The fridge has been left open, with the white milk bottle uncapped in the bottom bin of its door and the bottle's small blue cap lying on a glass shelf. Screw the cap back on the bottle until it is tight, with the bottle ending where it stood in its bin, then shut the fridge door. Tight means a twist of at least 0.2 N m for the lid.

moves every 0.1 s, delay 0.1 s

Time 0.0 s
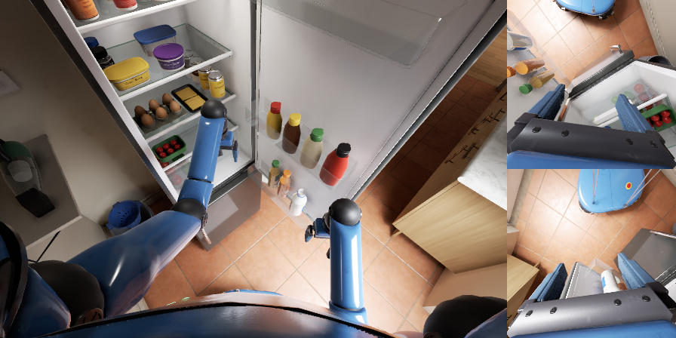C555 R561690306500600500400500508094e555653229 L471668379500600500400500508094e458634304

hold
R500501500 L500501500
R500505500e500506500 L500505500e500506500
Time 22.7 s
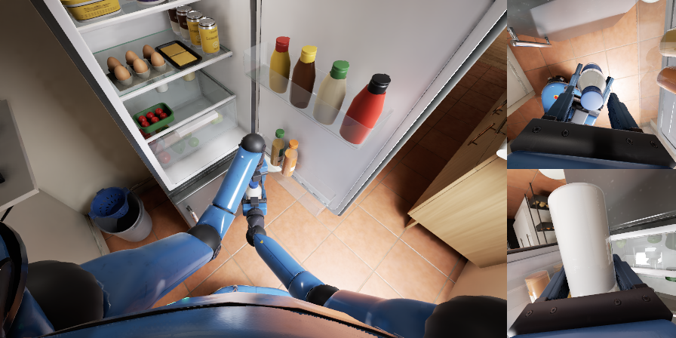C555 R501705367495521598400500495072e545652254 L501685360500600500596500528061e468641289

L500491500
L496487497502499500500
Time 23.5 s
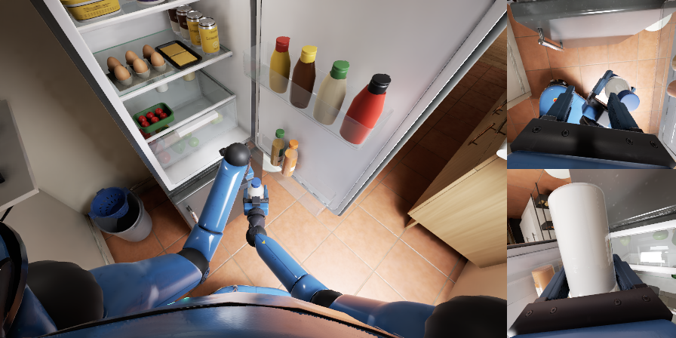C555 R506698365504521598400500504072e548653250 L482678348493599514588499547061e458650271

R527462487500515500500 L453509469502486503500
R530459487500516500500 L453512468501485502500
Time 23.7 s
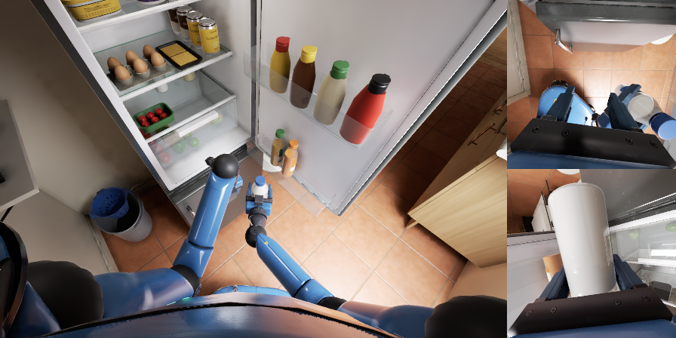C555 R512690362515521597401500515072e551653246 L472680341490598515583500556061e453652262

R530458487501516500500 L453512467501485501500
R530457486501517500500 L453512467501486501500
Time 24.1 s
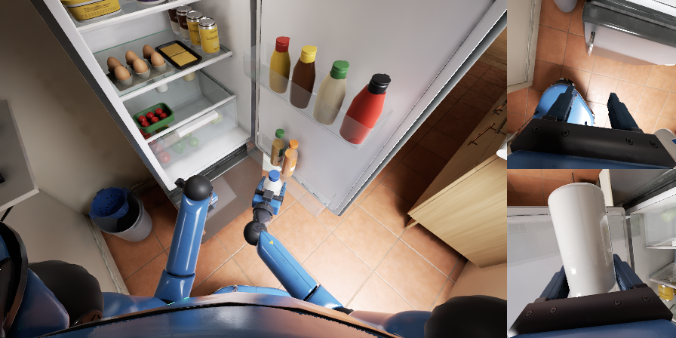C555 R525672356538522590408500538072e554654242 L451686327486598514568499573061e447653244

R530458486501517499500 L452511467500486502500
R531462491501516499500 L453512468501486501500
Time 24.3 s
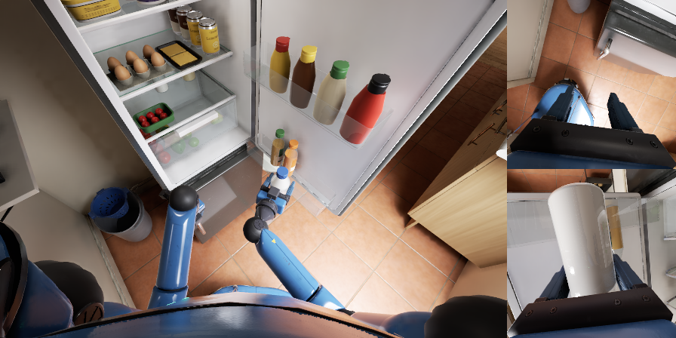C555 R532663353549521585413500550072e554654242 L440688320484598512560500580061e448653236

R533468498501516500500 L455512469501486501500
R535477508501514500500 L463509474500488502500
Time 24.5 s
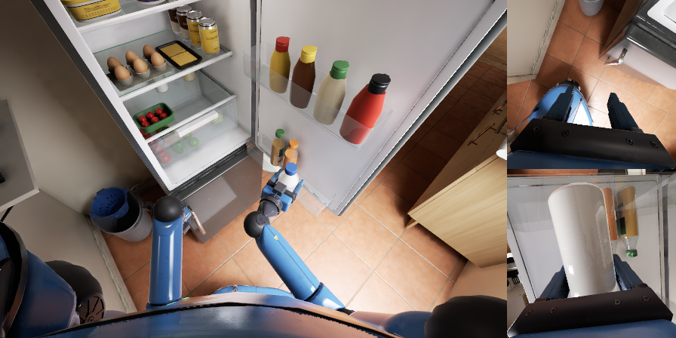C555 R539656352558521579420500560072e553653243 L430691313483598512551499586061e451651229

R537486519500512500500 L473506481500492502500
R537496524500511500500 L484504489500495501500
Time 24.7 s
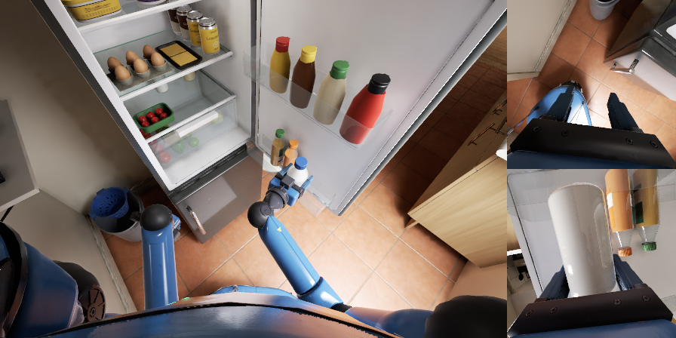C555 R547653356565521573425500567072e551653247 L424692308481598510545499589061e454651226

R533503525501509500500 L493502496
R525511520500507500500
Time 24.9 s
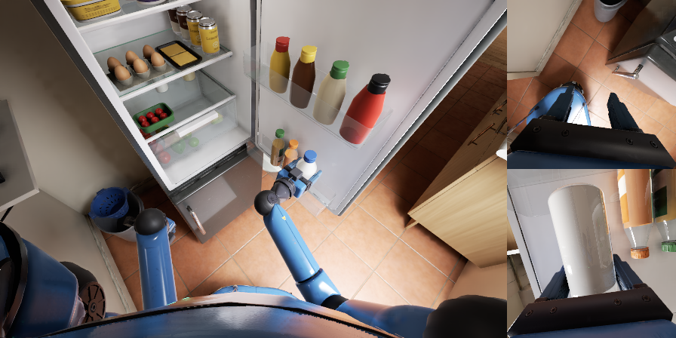C555 R554654361570521568430500572072e550653251 L422693307481598510543499590061e454650225

R516520513500505500500
R509527507
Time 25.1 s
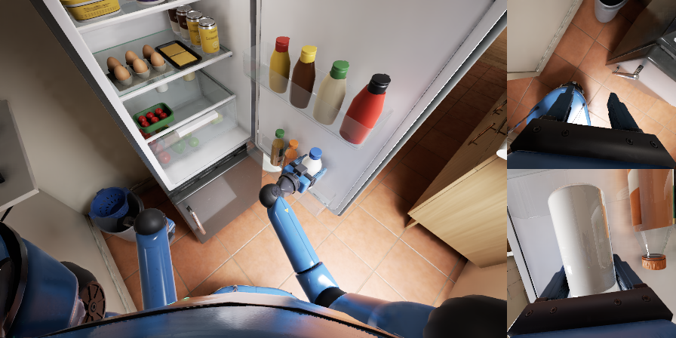C555 R558658365573521565433500575072e549652254 L422693307480598510544500590061e454650225

R504531502
R501529500
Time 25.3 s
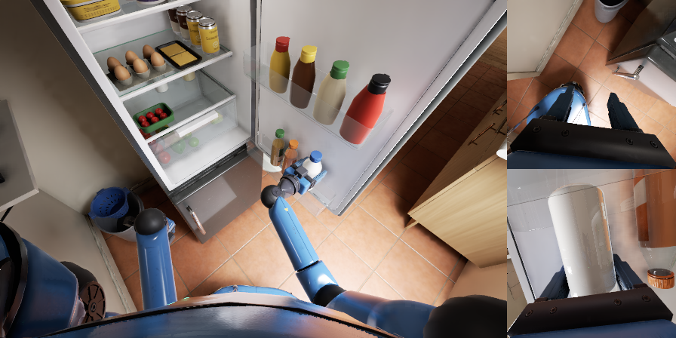C555 R559666365573521565434500575072e549652254 L422693307480598510544500590061e454651226

R499524500
R499518500
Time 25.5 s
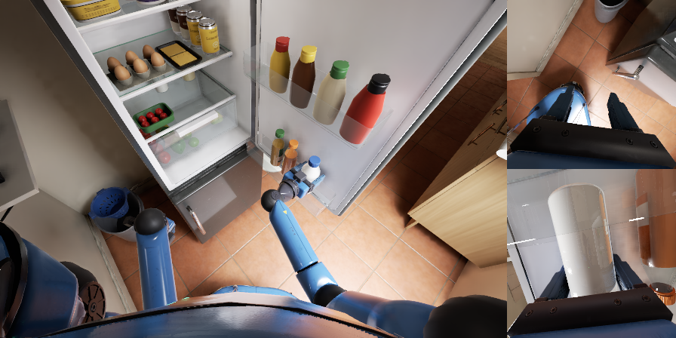C555 R559672365573521565434500575072e549652255 L422693307480598510544500590061e454651226

R499511500
R500506499
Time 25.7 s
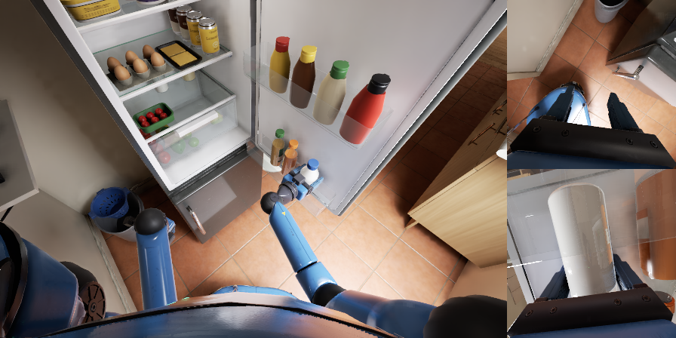C555 R559675365573521565434500575072e549652255 L422693307480598510544500590061e454651226

R500503499
hold
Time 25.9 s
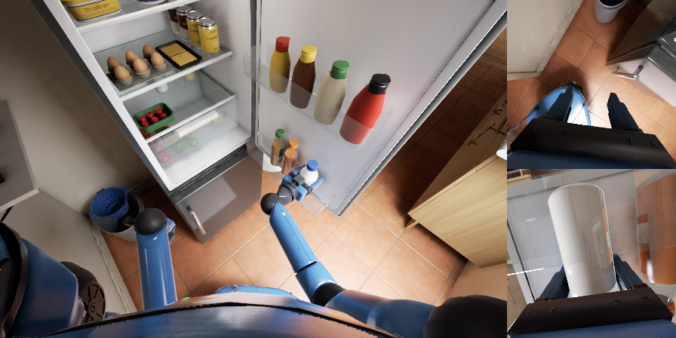C555 R559676365573521565434500575072e549652255 L422693307480598510544500590061e454651226

hold
R500500500500500500520
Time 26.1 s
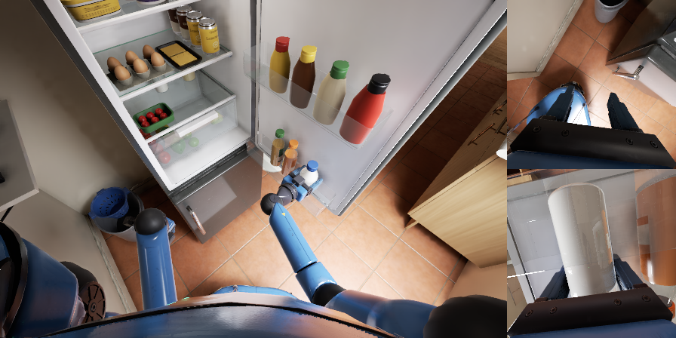C555 R559676365573521565434500575072e549652255 L422693307480598510544500590061e454651226

hold
L500500499
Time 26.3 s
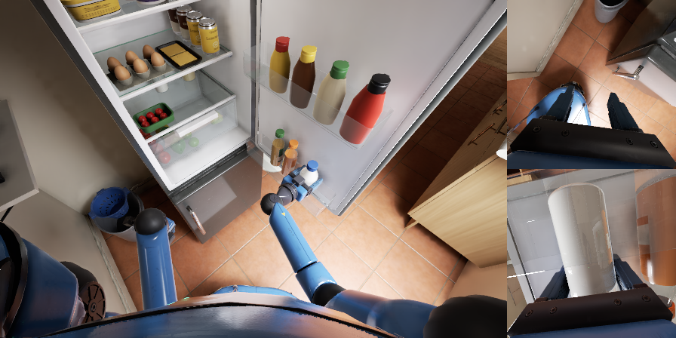C555 R559676366573521565434500575072e549652255 L422693307480598510544500590061e454651226

hold
hold
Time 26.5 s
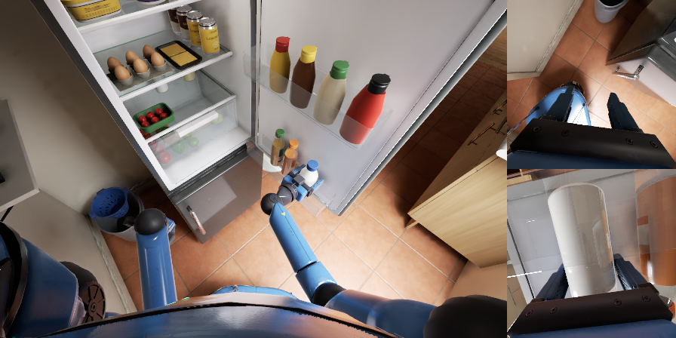C555 R559676366573521565434500575092e549652255 L422693307480598510544500590061e454650226

hold
R499500499
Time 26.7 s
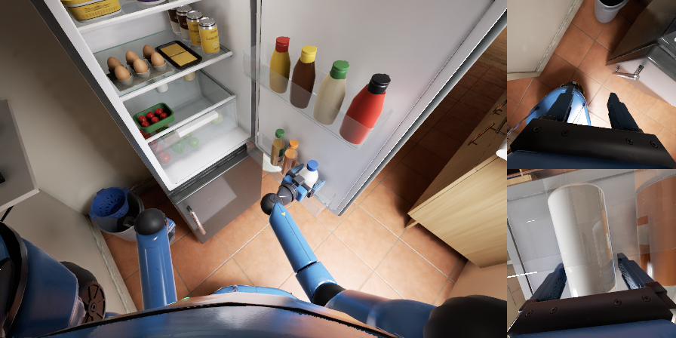C555 R559676366573521565434500575092e549652255 L422693307480598510544500590061e454650226

R496499496
R491497492
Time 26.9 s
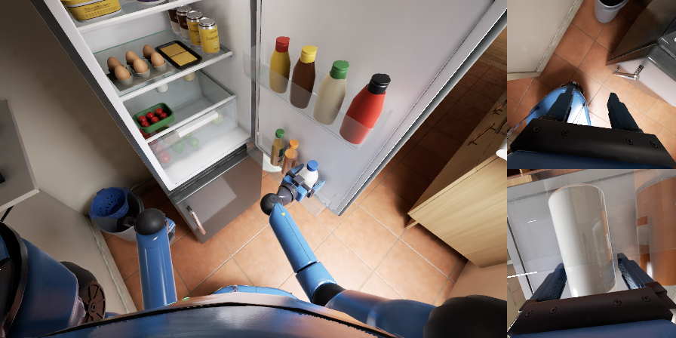C555 R559676365573521565434500575092e549652255 L422693307480598510544500590061e454650226

R484496485
R478495479499500501497
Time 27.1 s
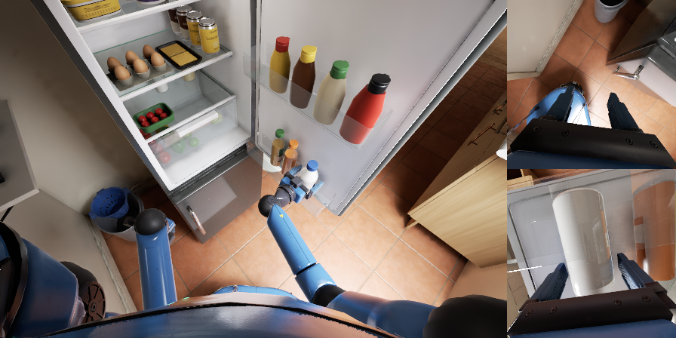C555 R555675362573521565434500575092e549652253 L422693307480598510544500590061e454650225

R478495473497498503500
R481495470495496505500
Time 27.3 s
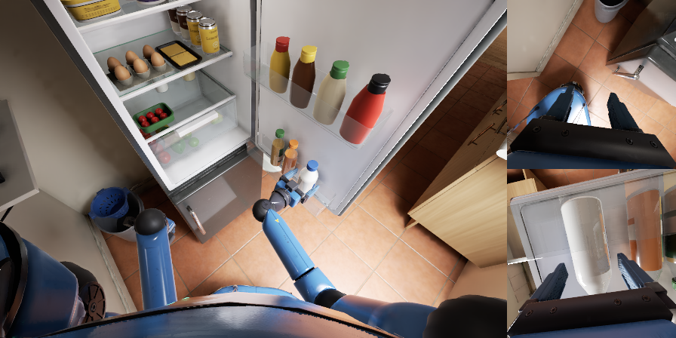C555 R550674356572524566433500574092e550653250 L422693307480598510544500590061e454650225

R492496471491493509500
R504498474486490513480
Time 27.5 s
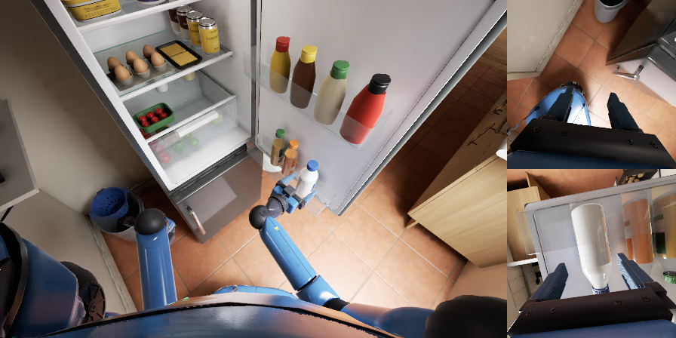C555 R548673349566533567429500570089e553653244 L422693307480598510544500590061e455650226

R515500476482488515500
R521501477480486516487
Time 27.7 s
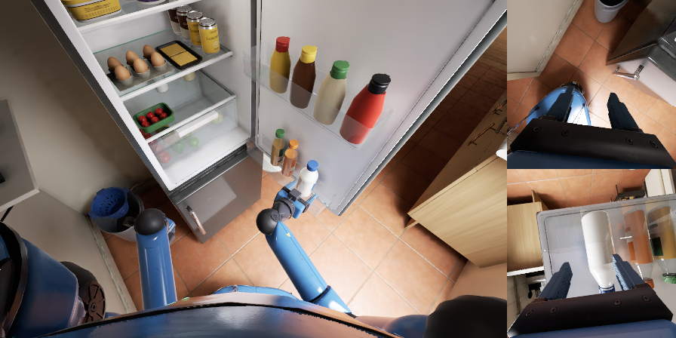C555 R551673344555549567422501563071e558653236 L422693307480598510544500590061e454650226

R522500477479486515500
R522499476478486514490
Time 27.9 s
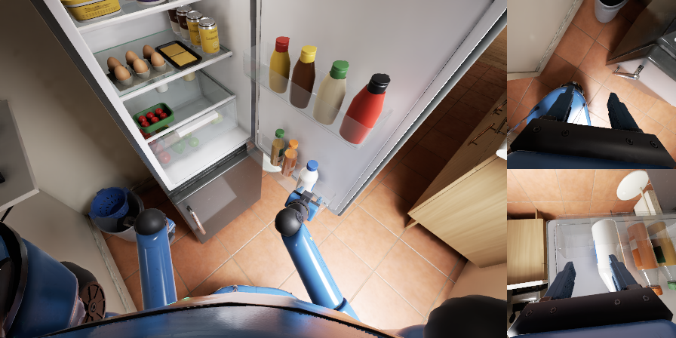C555 R555673339541566563416500554062e560653229 L422693307480598510544500590061e454650226

R522499475477485512500
R523498476478485510489
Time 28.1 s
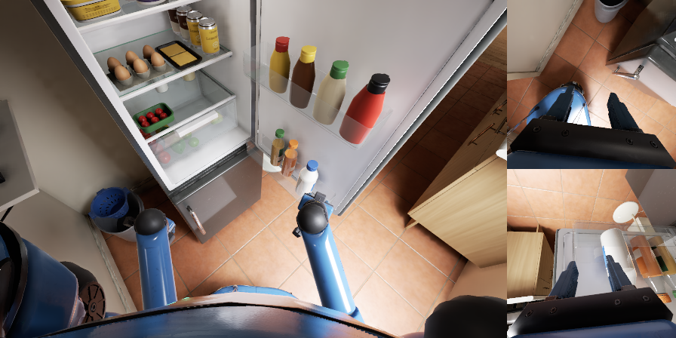C555 R561672333527580554410500544052e558653227 L422693307480598510544500590061e454650226

R528495480481485508500
R533492486486484505487
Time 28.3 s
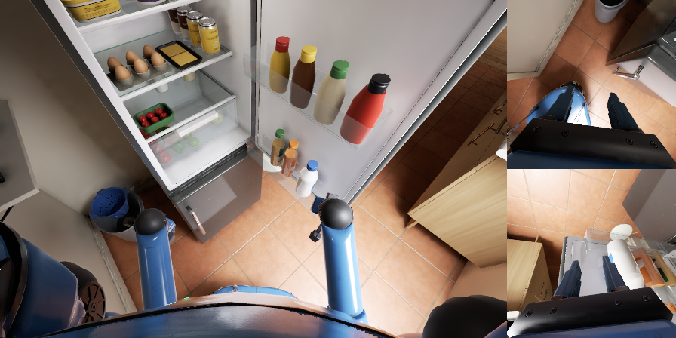C555 R567671328515588545406500533041e555653230 L422693307480598510544500590061e454650226

R540488492493483501500
R546484498500483499487
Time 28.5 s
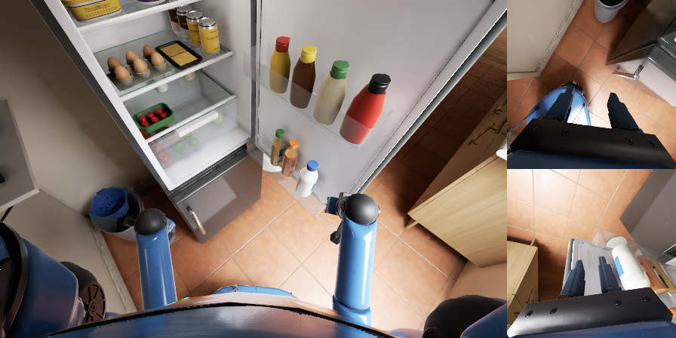C555 R575669326508591541402499520028e554653233 L422693307480598510544500590061e454650226

R550481503505483499500
R552480506508483499485
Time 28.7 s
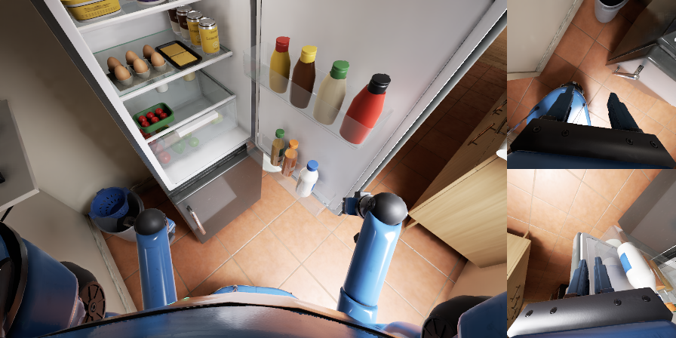C555 R586664327502589546400499507015e555654239 L422693307480598510544500590061e454650226

R549477510510483500500
R544472514512483500500
